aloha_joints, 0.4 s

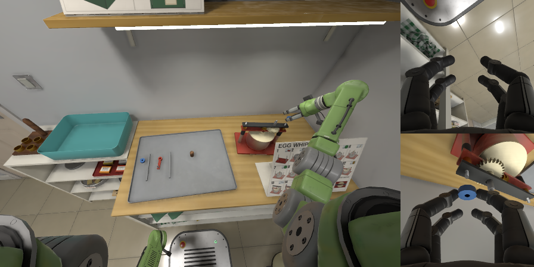R joints 41 34 44 40 74 -126 -101, 618 -510 1117, 49 22 -85, -41 91 0, 24, tips 19 -19 147, 18 21 147, -18 14 145, -18 -16 145. L joints -2 -18 -12 72 146 58 147, 130 254 546, -10 24 -97, -83 51 21, 40, tips 18 28 147, 18 -28 147, -18 -28 147, -18 28 147. Torso joints 777. Base. Camera 109 -8 1619, 64 -4 -77, -7 -100 0
[-0.031, -0.314, -0.213, 1.261, 2.557, 1.009, 2.559, 0.32, 0.018, 0.028, 0.147, 0.018, -0.028, 0.147, -0.018, -0.028, 0.147, -0.018, 0.028, 0.147, 0.724, 0.592, 0.766, 0.690, 1.300, -2.204, -1.760, 0.19, 0.019, -0.019, 0.147, 0.018, 0.021, 0.147, -0.018, 0.014, 0.145, -0.018, -0.016, 0.145, 0.777, 0.000, 0.000, 0.000]

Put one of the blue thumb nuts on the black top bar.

[-0.033, -0.313, -0.213, 1.261, 2.556, 1.010, 2.561, 0.31, 0.018, 0.028, 0.147, 0.018, -0.028, 0.147, -0.018, -0.028, 0.147, -0.018, 0.028, 0.147, 0.722, 0.586, 0.762, 0.698, 1.289, -2.193, -1.767, 0.07, 0.019, -0.014, 0.146, 0.018, 0.015, 0.145, -0.018, 0.015, 0.145, -0.018, -0.016, 0.145, 0.777, 0.000, 0.000, 0.000]
